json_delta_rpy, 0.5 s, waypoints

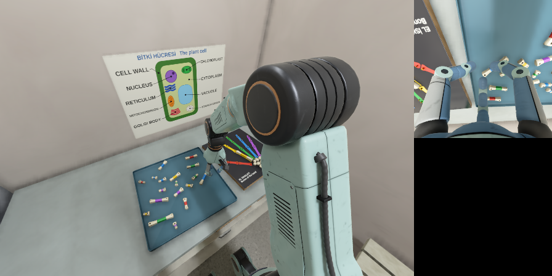R 405 -92 85, 0 1 -100, 58 82 1, 30, tips 0 -24 147, 20 12 147, -20 11 146. Base. Camera 53 165 646, 65 -41 -64, -53 -85 0

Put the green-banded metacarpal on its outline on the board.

{"arm": {"position": {"x": -23.5, "y": 132.5, "z": 0.0}, "rotation": {"roll": 0.3, "pitch": -0.1, "yaw": -31.7}, "grip": 0.22, "index": {"index_x": 0.2, "index_y": 0.4, "index_z": -0.1}, "middle": {"middle_x": 0.0, "middle_y": 0.1, "middle_z": 0.8}}, "base": {"forward": -0.1, "left": 0.0, "turn_left": 0.0}}
